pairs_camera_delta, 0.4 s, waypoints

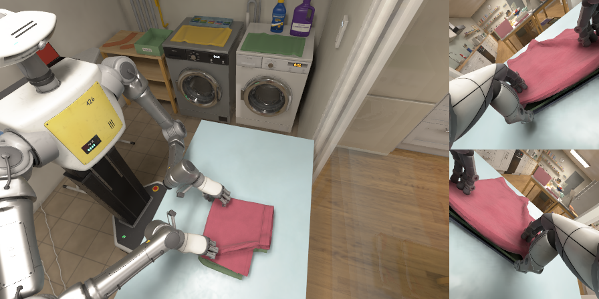R -84 395 865, 12 62 78, 98 4 -19, 54, tips 13 16 134, 25 86 135, 7 86 135, -11 86 131. L -37 237 983, 12 62 78, -96 -13 25, 54, tips 13 -16 134, 25 -86 135, 6 -86 136, -11 -86 131. Base. Camera 986, -4 -61 -80

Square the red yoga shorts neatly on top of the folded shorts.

R: position x=-13 y=-2 z=+2 rotation rx=+0.5 ry=-1.6 rz=+1.4 thumb thumb_x=+0 thumb_y=+0 thumb_z=+0 index index_x=+0 index_y=+1 index_z=+0 middle middle_x=+0 middle_y=+0 middle_z=+0 ring ring_x=+0 ring_y=+0 ring_z=+0 | L: position x=-14 y=-2 z=+2 rotation rx=+0.8 ry=-1.4 rz=+1.1 thumb thumb_x=+0 thumb_y=+0 thumb_z=+0 index index_x=+0 index_y=-1 index_z=+0 middle middle_x=+0 middle_y=+0 middle_z=+0 | base forward=+0 left=+0 turn_left=+0.0
